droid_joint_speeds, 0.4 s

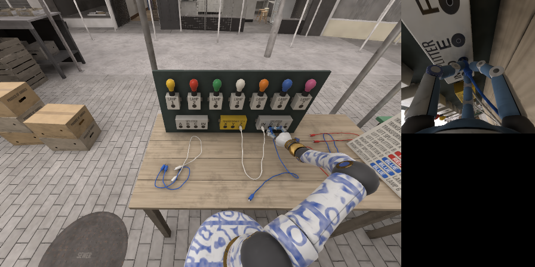R joints 62 74 34 77 86 38 71, 704 -291 97, 93 26 -25, -36 57 -74, 11, tips 0 -15 146, 10 5 146, -12 6 145. Torso joints 568. Base. Head 0 46. Camera 21 151 774, 70 0 -72, 0 -100 0

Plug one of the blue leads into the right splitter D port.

[-0.14, -0.05, -0.08, -0.12, -0.09, -0.10, 0.28, 0.84, 0.000, 0.010, -0.007, -0.014, -0.009, -0.017, 0.012, -0.008, -0.013, 0.000, -0.001, 0.000, -0.002, 0.00, 0.00]
